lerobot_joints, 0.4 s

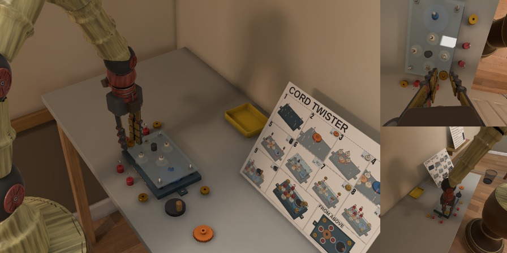R joints -38 14 38 97 0 30 111, 436 314 69, 1 1 -100, -96 -28 -1, 32. Torso joints 247. Base. Camera 42 -740 1034, 38 67 -64, 87 -50 -1
{"j1.pos": -37.6, "j2.pos": 13.6, "j3.pos": 38.1, "j4.pos": 97.1, "j5.pos": 0.2, "j6.pos": 30.1, "j7.pos": 111.3, "grip.pos": 24, "t1.pos": 247.0, "forward.pos": 0.0, "left.pos": 0.0, "turn_left.pos": 0.0}

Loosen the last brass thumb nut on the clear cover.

{"j1.pos": -37.7, "j2.pos": 13.8, "j3.pos": 38.0, "j4.pos": 96.9, "j5.pos": -0.2, "j6.pos": 30.6, "j7.pos": 158.2, "grip.pos": 24, "t1.pos": 247.0, "forward.pos": 0.1, "left.pos": 0.1, "turn_left.pos": 0.0}
